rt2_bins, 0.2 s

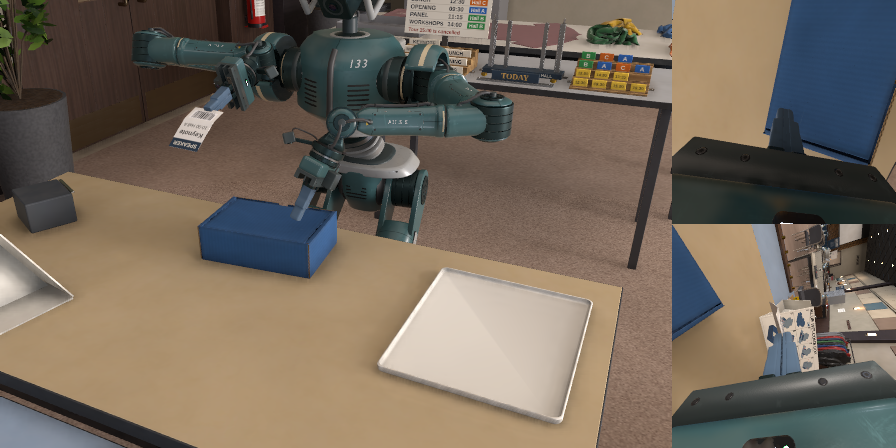R 441 -153 299, 94 -9 -34, 34 -3 94, 0. L 514 84 123, 40 -32 -86, -92 -7 -40, 0. Base. Camera 1596 650 709, -82 -36 -45, -40 92 -1

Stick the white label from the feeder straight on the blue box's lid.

0 128 164 99 129 127 136 255 128 128 128 128 128 128 255 128 128 128
